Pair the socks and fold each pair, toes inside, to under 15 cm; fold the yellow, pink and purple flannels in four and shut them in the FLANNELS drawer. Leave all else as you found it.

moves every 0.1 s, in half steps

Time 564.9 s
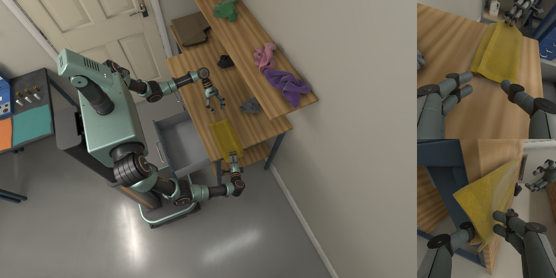C564 R517835384498538592486408538015t500485646i512517647m488517646e450772315 L495816455535568436419488443042t500531645i512471646m488471646e404769458

R500494496t500506500i500495500m500495500
R500496496t500506500i500495500m500495500
R500496496t500506500i500494500m500495500
Rt500507499i500494499m500494499
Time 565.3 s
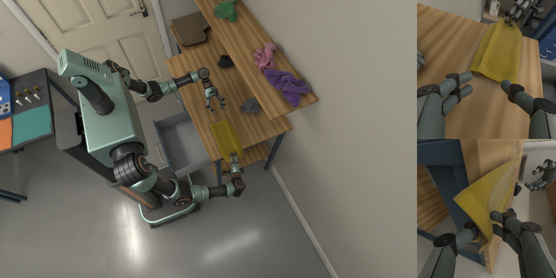C564 R517834383498538592486408538006t500491647i512513647m488513647e451772314 L495816455535568436419488443042t500531645i512471646m488471646e404769458

R499496497t500505499i500493499m500493499
Rt500502499i500492499m500492499
Rm500497499
Rt500503498i500491498
Ri500491498
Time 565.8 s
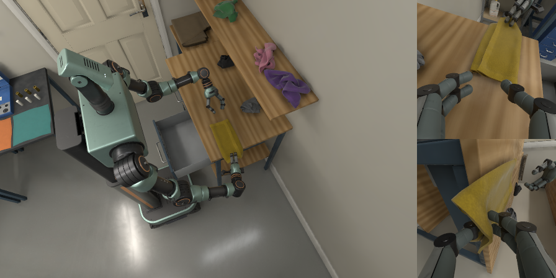C564 R518834383498538592486408538004t500489647i512508648m488512648e450772314 L495816455535568436419488443042t500531645i512471646m488471646e404769458

Rt500509496i500493497m500493497
Rt500517492i500487494m500487495
Rt500525487i500482490m500481492
Rt500526486i500480490m500480491
hold
R497496501 L498496499t500498500i500502500m500502500
R495476507496500499500 L497486503t500497500m500503500
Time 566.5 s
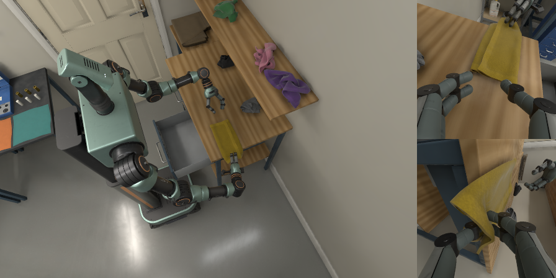C564 R517833383498539592486409538000t500492646i512507648m488509647e450772314 L495815455535568436419488443041t500530645i512472646m488472646e404769458

R493448512493500497500 L495476509t500499500i500501500m500501500
R492432516491500496500 L494468511t500496500i500503500m500503500
R491430518491500496500 L494466511t500488497i500509498m500509498
R492430521493500497500 L494466511t500499500i500501500m500501500
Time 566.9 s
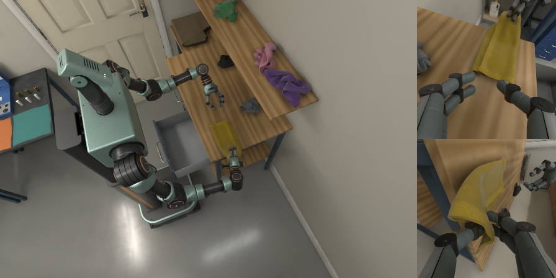C564 R516820387499545589484412544000t500492646i512507648m488509647e443775312 L494809458535568436419488443027t500522644i512477645m488478646e403768460

R495430519493500497500 L494466511t500503501m500498501
R496430518496496499500 L494468504497500492500
R496428516500492500500 L494468498493502485500
R495426513504490501500 L494468493491504479500m500499500
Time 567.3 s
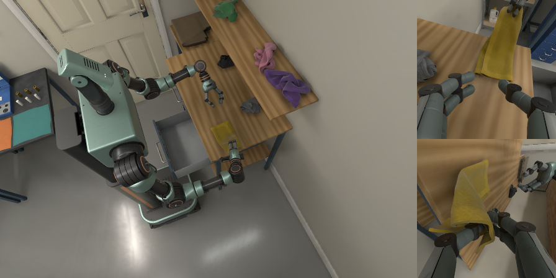C564 R516805390497547588482413546000t500492646i512507648m488509647e442776313 L494803458539564434417492444035t500527645i512474646m488474647e400768462

R495428513504490501500 L495468492490502477500
R495428513503490503500 L495468492490502477500
R496426516503488503500 L495470492490502477500
R497428514504488501500 L495468492490502477500
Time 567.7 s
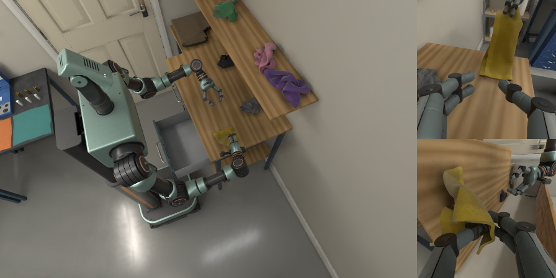C564 R515790394489545589480412542000t500492646i512507648m488509647e446774314 L493796457548551429416503446036t500527645i512474646m488474647e394769464

R497428514504490501500 L495470492490502477500
R497428514503490503500 L497468492491504478500
R497426514503490503500 L495470492491504479500
R496426509504490501500 L497472490491502484500
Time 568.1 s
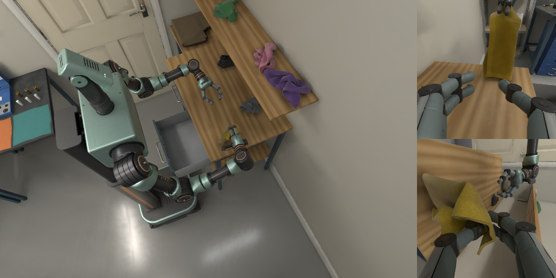C564 R514775397482543589479410539000t500492646i512507648m488509647e452772318 L493790455553538424416512447036t500527645i512474646m488474647e390769465

R498424506502492501500 L499478487494502487500
R499424504502494501500 L501482485497500490500
R499422504502494501500 L502482484497500492500
R499422502502494501500 L502482484497502492500
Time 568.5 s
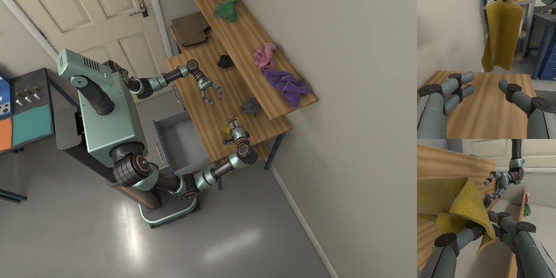C564 R514759398478542588477410537000t500492646i512507648m488509647e459768320 L493786452555533423417516447036t500527645i512474646m488474647e389770464

R500422504502494501500 L502482484497502492500
R500424504503492503500 L501482485497500492500
R499422504503492503500 L501482485497500492500
R499422504502494501500 L501482485497500492500
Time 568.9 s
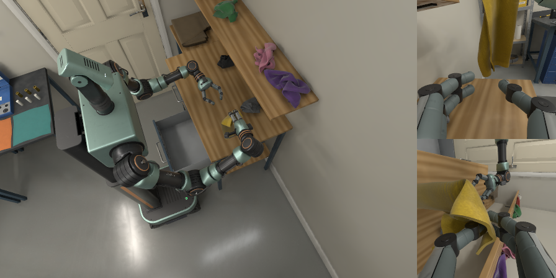C564 R515743399473540587477409535000t500492646i512508648m488509647e467763323 L494782449556528422417519447036t500527645i512474646m488474647e388770463

R499420504502494501500 L502480484497502492500
R499420504502494501500 L499480485497502492500
R499422504502494501500 L501482485497502492500
R499420504504494501500 L502484484497500492500
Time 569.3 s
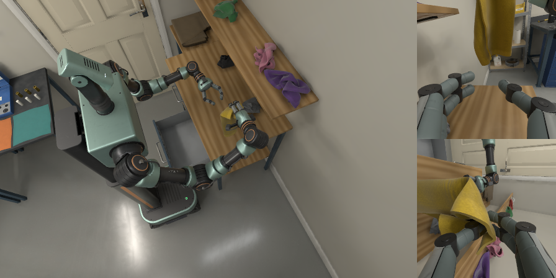C564 R515727400469539587476409533000t500492646i512508648m488509647e475756327 L495779446557522421418522447036t500527645i512474646m488474647e388771462

R499424504504494501500 L502482484497500492500
R499422504502492501500 L501482485497500492500
R499424504502494501500 L501482485498502493500
R497446501502496501500 L500488489
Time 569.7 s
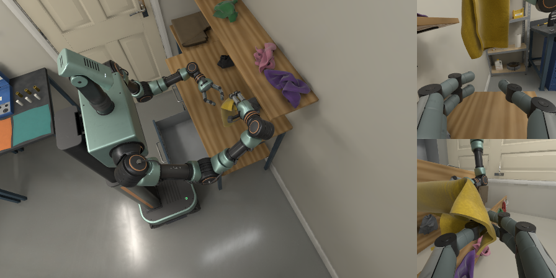C564 R515711401465537586476408530000t500492646i512508648m488509647e482746331 L496775443557518420419526448036t500527645i512474646m488474647e388772460

L500492496499500497500
hold
hold
R498498499
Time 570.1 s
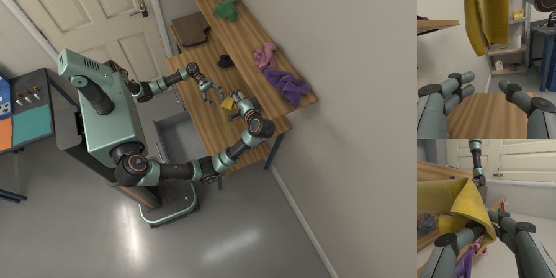C564 R515710401464537586476408530000t500492646i512508648m488509647e483745332 L496775443558517420419526447036t500527645i512474646m488474647e388772460

hold
hold
hold
hold
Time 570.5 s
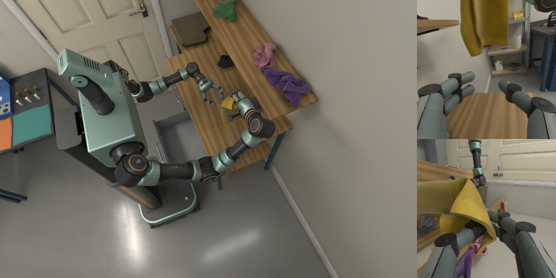C564 R515710401464537586476408530000t500492646i512508648m488509647e483745332 L496775443558517420419526447036t500527645i512474646m488474647e388772460

hold
hold
hold
hold
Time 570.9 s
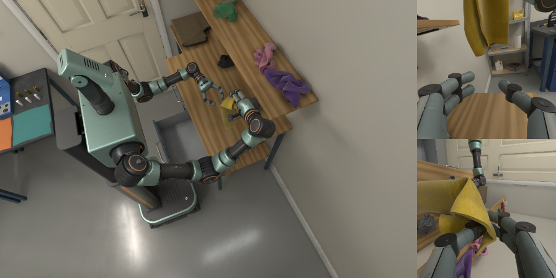C564 R515710401464537586476408530000t500492646i512508648m488509647e483745332 L496775443558517420419526447036t500527645i512474646m488474647e388772460

hold
hold
hold
hold
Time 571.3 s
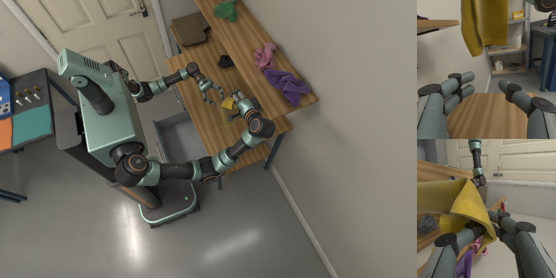C564 R515710401464537586476408530000t500492646i512508648m488509647e483745332 L496775443558517420419526447036t500527645i512474646m488474647e388772460

hold
hold
hold
hold
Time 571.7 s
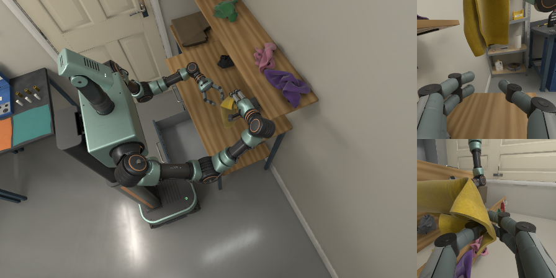C564 R515710401464537586476408530000t500492646i512508648m488509647e483745332 L496775443558517420419526447036t500527645i512474646m488474647e388772460

hold
hold
hold
hold
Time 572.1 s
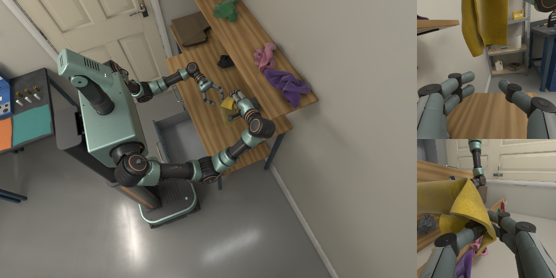C564 R515710401464537586476408530000t500492646i512508648m488509647e483745332 L496775443558517420419526447036t500527645i512474646m488474647e388772460

hold
hold
hold
hold
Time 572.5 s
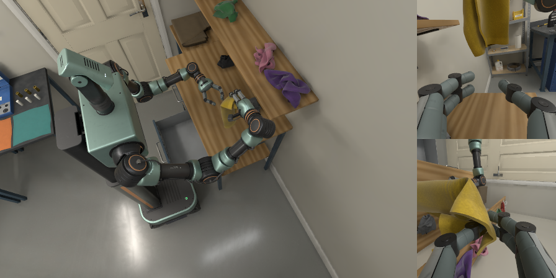C564 R515710401464537586476408530000t500492646i512508648m488509647e483745332 L496775443558517420419526447036t500527645i512474646m488474647e388772460

hold
hold
hold
hold
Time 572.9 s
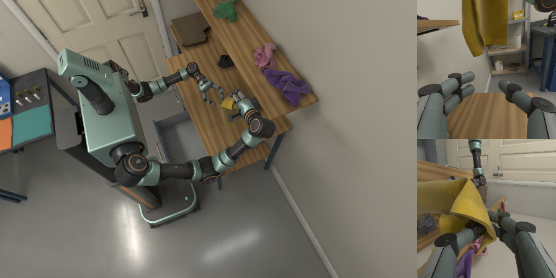C564 R515710401464537586476408530000t500492646i512508648m488509647e483745332 L496775443558517420419526447036t500527645i512474646m488474647e388772460

hold
hold
hold
hold
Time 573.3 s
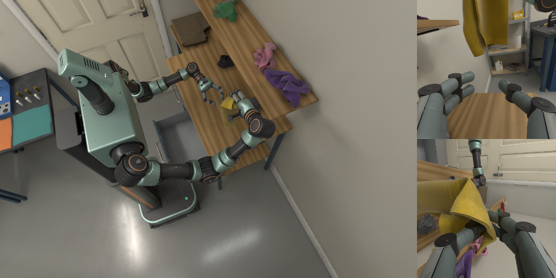C564 R515710401464537586476408530000t500492646i512508648m488509647e483745332 L496775443558517420419526447036t500527645i512474646m488474647e388772460

hold
hold
hold
hold
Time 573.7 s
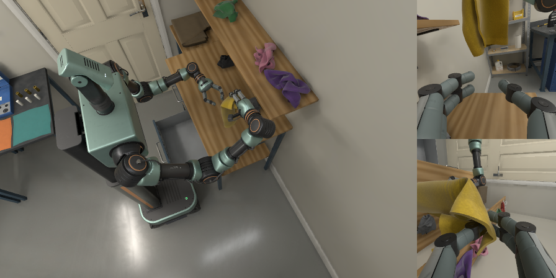C564 R515710401464537586476408530000t500492646i512508648m488509647e483745332 L496775443558517420419526447036t500527645i512474646m488474647e388772460

hold
hold
hold
hold
hold
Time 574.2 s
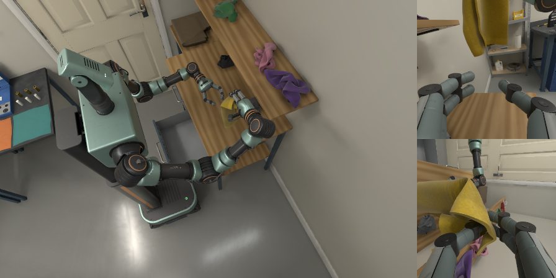C564 R515710401464537586476408530000t500492646i512508648m488509647e483745332 L496775443558517420419526447036t500527645i512474646m488474647e388772460

hold
L505494487487504500500t500498500i500502500m500503500
L511490476475508497500t500495500i500504500m500505500
L516488470469508497500
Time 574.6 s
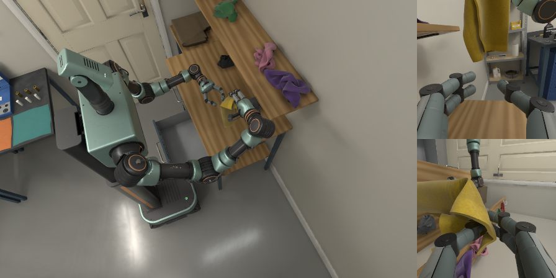C564 R515710401464537586476408530000t500492646i512508648m488509647e483745332 L497774440555507417417521447030t500524645i512476646m488477647e391772458

L514488469469508497500t500497499i500502500m500503499
L514488469467508496500t500492498i500506499m500507498
L513490471469508497500t500498500i500501500m500502500
L513488471469508497500t500495499i500504499m500504499
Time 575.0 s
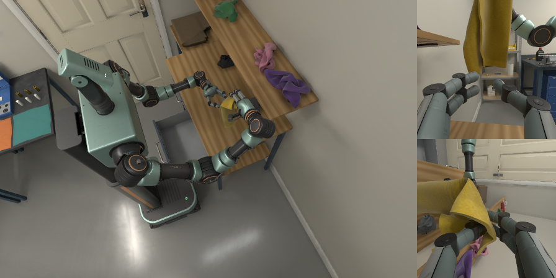C564 R515710401464537586476408530000t500492646i512508648m488509647e483745332 L501771434550486414415510449021t500519644i512480646m488481646e398773452

L513488471469510497500t500504501i500499501m500497501
L515488471469510497500
L513490471471508498500i500498501
L511488472482504497500
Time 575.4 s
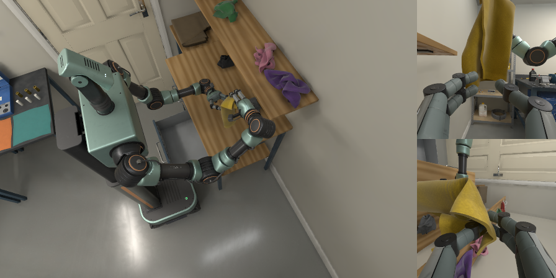C564 R515710401464537586476408530000t500492646i512508648m488509647e483745332 L504769428544467417412501453025t500522645i512479647m488479647e405772447

L510488474
L509488476500500500500
L508488478
L510488478
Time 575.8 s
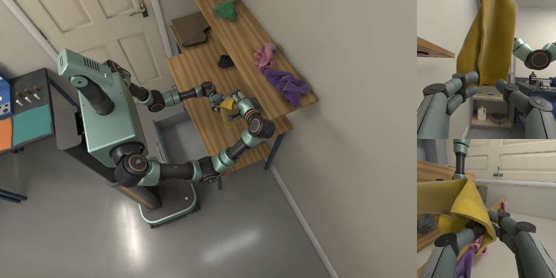C564 R515710401464537586476408530000t500492646i512508648m488509647e483745332 L506766423544466417412501453026t500522645i512479647m488479647e407772443

L510488478
L508490478
L505492481
L504492482
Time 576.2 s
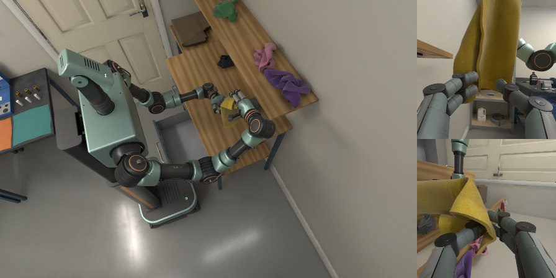C564 R515710401464537586476408530000t500492646i512508648m488509647e483745332 L509765419544466417412501453026t500522645i512479647m488479647e409771440

L504490482
L507490481
L507490481
L505490481
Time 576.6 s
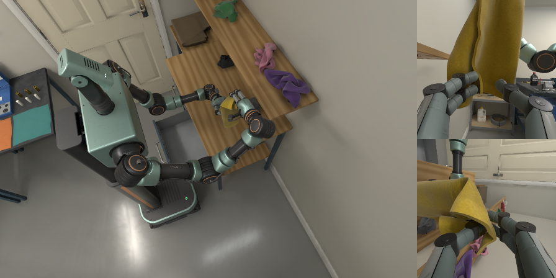C564 R515710401464537586476408530000t500492646i512508648m488509647e483745332 L511763415544466417412501453026t500522645i512479647m488479647e410771438

L504492484
L502494490
L500496496
hold
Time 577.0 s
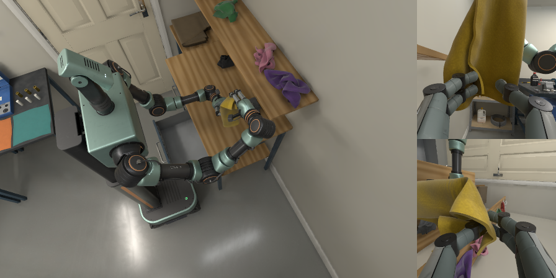C564 R515710401464537586476408530000t500492646i512508648m488509647e483745332 L511762413544466417412501453026t500522645i512479647m488479647e411771436

hold
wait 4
L494498498
L491498496
L489498494
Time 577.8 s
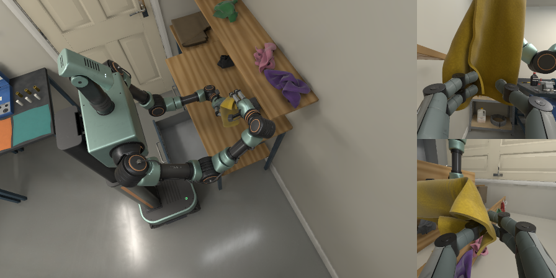C564 R515710401464537586476408530000t500492646i512508648m488509647e483745332 L511763413544466417412501453026t500522645i512479647m488479647e410772436

L490496492
L493496489
L497496486
L500494483
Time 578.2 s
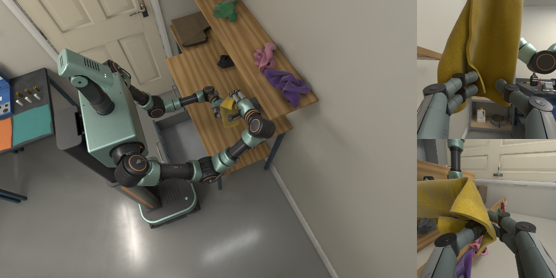C564 R515710401464537586476408530000t500492646i512508648m488509647e483745332 L510762411544466417412501453026t500522645i512479647m488479647e409772434

L499494485
L500496489
hold
hold
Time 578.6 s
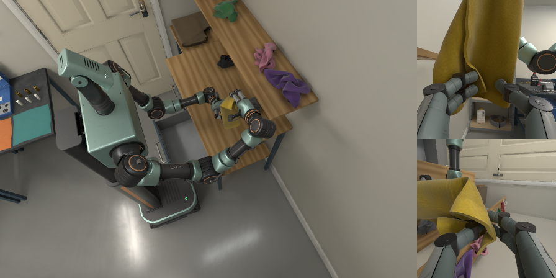C564 R515710401464537586476408530000t500492646i512508648m488509647e483745332 L510762409544466417412501453026t500522645i512479647m488479647e409772432

hold
hold
L496498511
L494500521
L494502528
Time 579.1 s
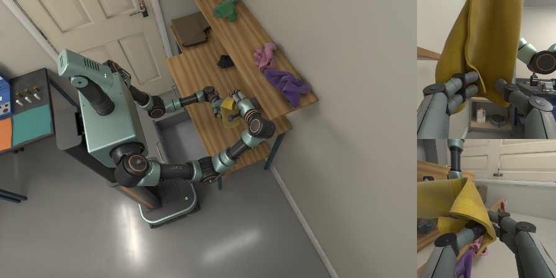C564 R515710401464537586476408530000t500492646i512508648m488509647e483745332 L510762411544466417412501453026t500522645i512479647m488479647e409772434

L494502528
R495498502 L487502529497492501500
R493498506 L480504531497486503500
R493498508 L475504531499482504500
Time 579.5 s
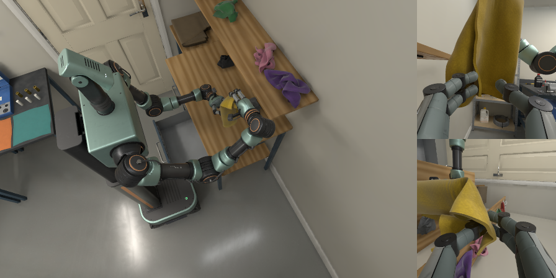C564 R514710402464537586476408530000t500492646i512508648m488509647e483745332 L507763418550466420415499448026t500522645i512479647m488479647e405774437

R493496508 L477502532499482504500
R495498509 L479504533499482504500
R494498511 L480504531497482503500
R493498512 L485502529496480505500
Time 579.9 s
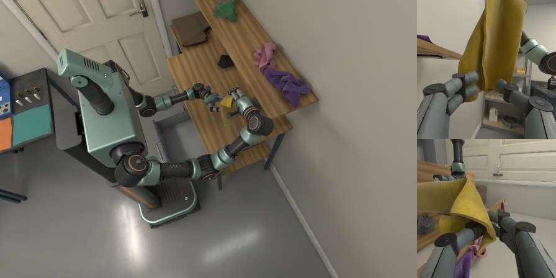C564 R514710404464537586476408530000t500492646i512508648m488509647e483745334 L504764425561467428423496437026t500522645i512479647m488479647e395776438

R490498515 L488500525496480505500
R489498517 L489500524499480504500
R491498518 L490498522499480504500
R491498518 L492498522497480503500
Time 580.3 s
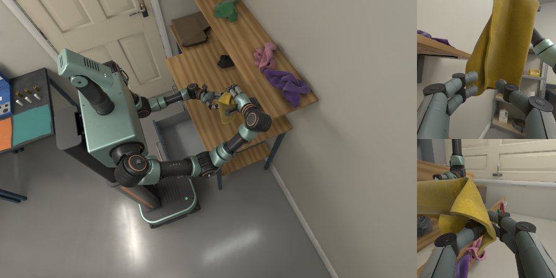C564 R512710408464537586476408530000t500492646i512508648m488509647e481745338 L502764430572468438433492426026t500522645i512479647m488479647e387778438

R491498518 L492500522496478505500
R489498517 L492500522498478506500
R490498515 L492498521499482504500
L496498511499488502500
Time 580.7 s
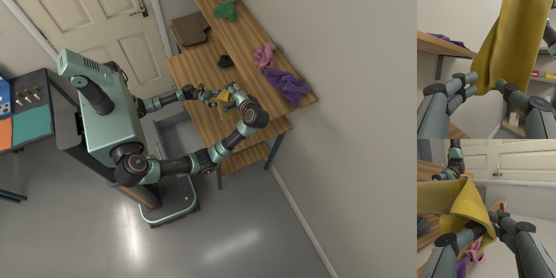C564 R510710412464537586476408530000t500492646i512508648m488509647e480745342 L501765435581469450445489417026t500522645i512479647m488479647e380778437

R497498503 L497500503
hold
hold
hold
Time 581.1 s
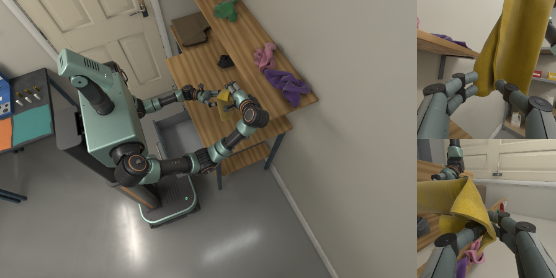C564 R511710412464537586476408530000t500492646i512508648m488509647e480745342 L501765436582470451446489417026t500522645i512479647m488479647e379779436

L498496499
hold
hold
hold
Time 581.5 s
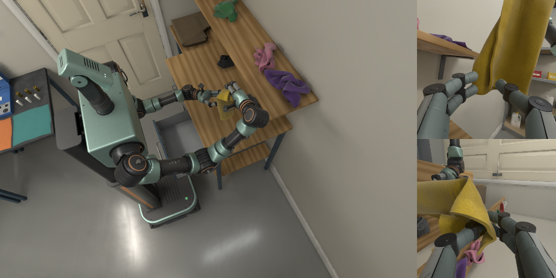C564 R511710412464537586476408530000t500492646i512508648m488509647e480745342 L501765436582470451446489417026t500522645i512479647m488479647e379779436

hold
hold
hold
hold
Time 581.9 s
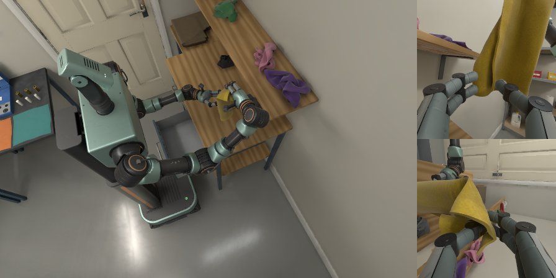C564 R511710412464537586476408530000t500492646i512508648m488509647e480745342 L501765436582470451446489417026t500522645i512479647m488479647e379779436

hold
hold
hold
hold
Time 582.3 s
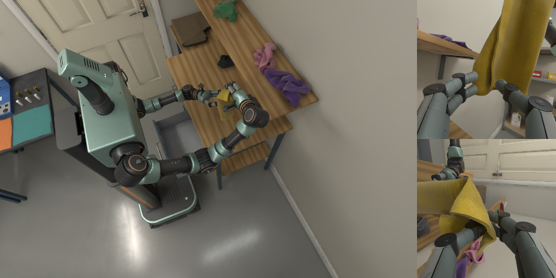C564 R511710412464537586476408530000t500492646i512508648m488509647e480745342 L501765436582470451446489417026t500522645i512479647m488479647e379779436

hold
hold
hold
hold
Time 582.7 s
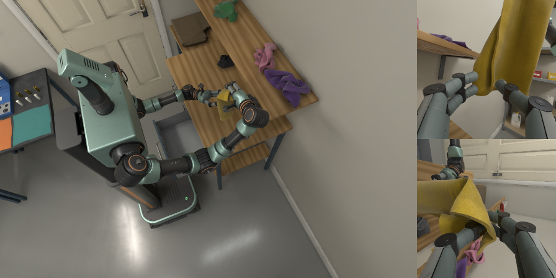C564 R511710412464537586476408530000t500492646i512508648m488509647e480745342 L501765436582470451446489417026t500522645i512479647m488479647e379779436

hold
hold
hold
hold
hold
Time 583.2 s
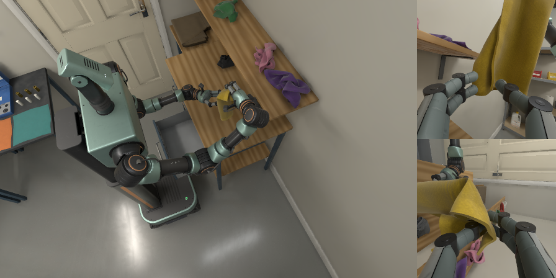C564 R511710412464537586476408530000t500492646i512508648m488509647e480745342 L501765436582470451446489417026t500522645i512479647m488479647e379779436

hold
hold
L505496493
L511492487
L516490485
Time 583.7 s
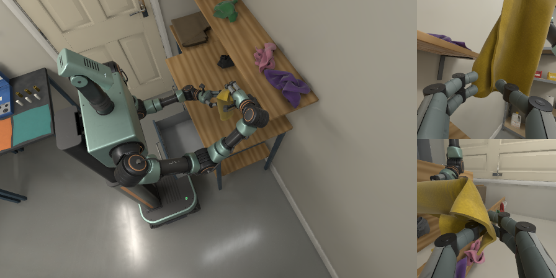C564 R511710412464537586476408530000t500492646i512508648m488509647e480745342 L503764434581469451445489417026t500522645i512479647m488479647e380779435

L515492484
L511496483
L507494481
L506496479
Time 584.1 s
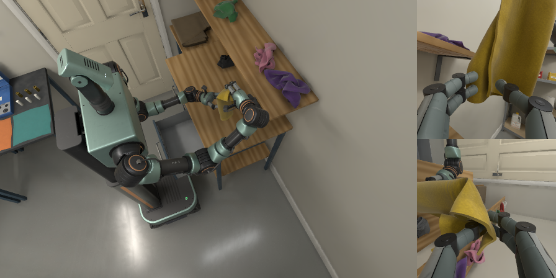C564 R511710412464537586476408530000t500492646i512508648m488509647e480745342 L506763431582470451446489417026t500522645i512479647m488479647e383779432

L504496478
L504496478
L506496479
L505498481
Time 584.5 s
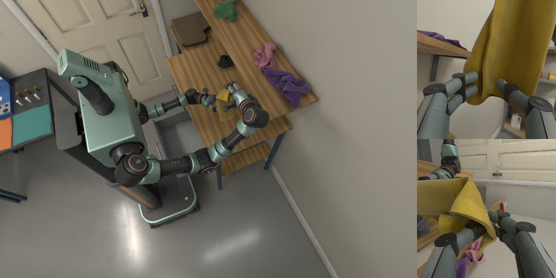C564 R511710412464537586476408530000t500492646i512508648m488509647e480745342 L507763426582470451446489417026t500522645i512479647m488479647e385779427

L503498482
L502498484
L502498484
L501498485
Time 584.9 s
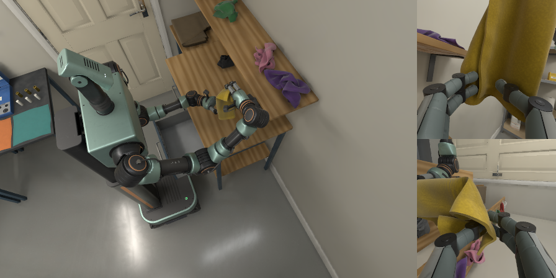C564 R511710412464537586476408530000t500492646i512508648m488509647e480745342 L508763423582469451446489417026t500522645i512479647m488479647e386778424

L501498485
hold
hold
L496498499
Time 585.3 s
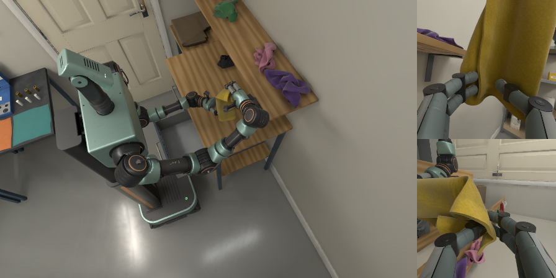C564 R511710412464537586476408530000t500492646i512508648m488509647e480745342 L509763421582470451446489417026t500522645i512479647m488479647e386778422

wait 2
L498498499
Lt500498500i500503500m500502500
L500498500t500496500i500505500m500505500
Li500505500
L499498502t500496500i500505500m500505500
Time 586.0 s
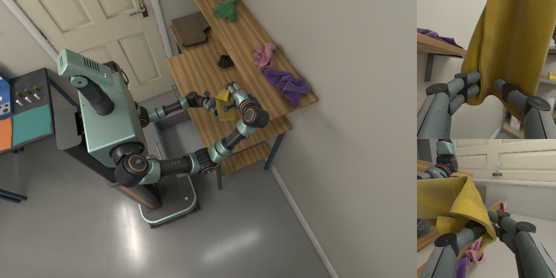C564 R511710412464537586476408530000t500492646i512508648m488509647e480745342 L509763421582470451446489417019t500519645i512483647m488483647e386778422

L501498503t500496500i500505500m500505500
L501498503t500496500i500505500m500505500
L501498503t500496500i500505500m500505500
Lt500496500i500505500m500505500
